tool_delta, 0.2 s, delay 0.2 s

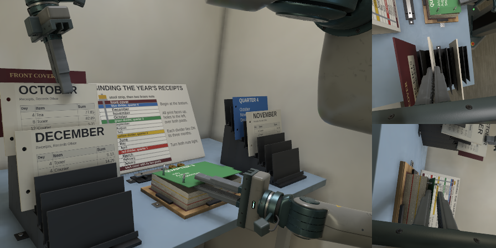R 66 308 748, -83 0 55, 0 -100 0, 14. L -267 102 725, 29 95 -6, 66 -25 -71, 4. Base. Camera 383, 2 21 98, 100 -10 0

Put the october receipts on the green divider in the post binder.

R492503470497500500500 L548502430500500500496 B500500500
